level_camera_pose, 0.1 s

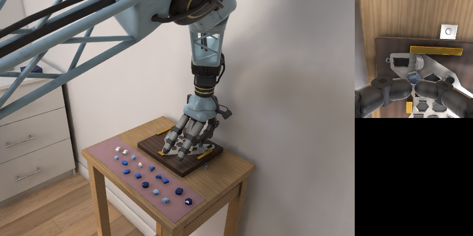R 95 529 808, 1 100 0, -72 0 -70, 3, tips 0 -15 158, 30 125 156, 0 11 160, -30 125 157. Camera 1449, 2 48 88, 100 -3 0
R524632452501600500428500430003t500500500i500500500m500500500r500500500

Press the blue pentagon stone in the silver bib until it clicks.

R524634452500600500428500430000t500503500i500501500m500495500
